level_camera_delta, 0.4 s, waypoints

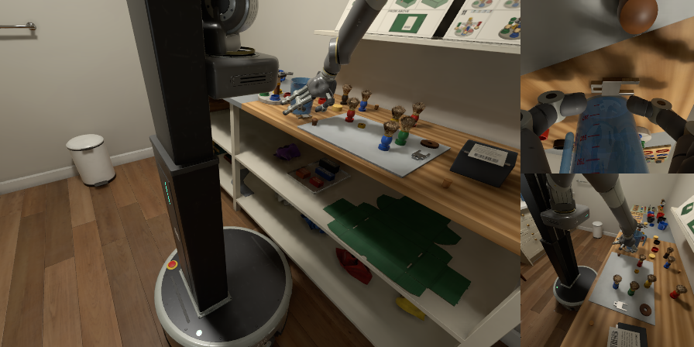R 231 337 1032, -17 89 41, -97 -8 -23, 45, tips 0 -36 158, 30 124 157, 0 33 160, -30 123 159. Base. Camera 1226, 2 55 84, 100 -3 0

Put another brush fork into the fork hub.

R493533516499499500500t500500500i500500500m500500500r500502498 B500500500
